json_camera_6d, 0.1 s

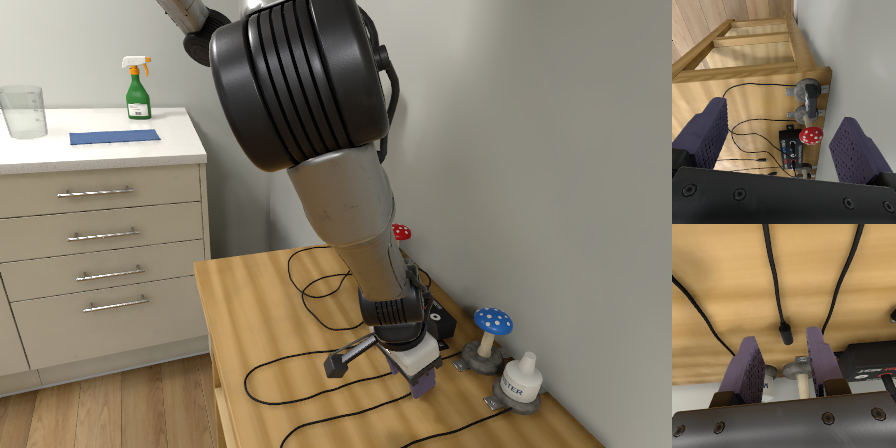R 112 222 657, 25 77 59, -49 -43 76, 40. L 9 -215 1050, -1 91 41, 99 -5 14, 94. Base. Camera 1375, 8 -89 -45
{"right": {"position": [0.112, 0.222, 0.657], "rotation": [-0.833, 0.481, -0.273, -0.494, -0.426, 0.758], "gripper": 0.040}, "left": {"position": [0.009, -0.215, 1.050], "rotation": [-0.150, -0.406, 0.902, 0.989, -0.051, 0.141], "gripper": 0.094}, "base": [0.000, 0.000, 0.000]}

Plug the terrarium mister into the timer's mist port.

{"right": {"position": [0.114, 0.225, 0.660], "rotation": [-0.841, 0.458, -0.287, -0.493, -0.430, 0.757], "gripper": 0.040}, "left": {"position": [0.009, -0.215, 1.050], "rotation": [-0.150, -0.406, 0.902, 0.989, -0.051, 0.142], "gripper": 0.094}, "base": [0.000, 0.000, 0.000]}
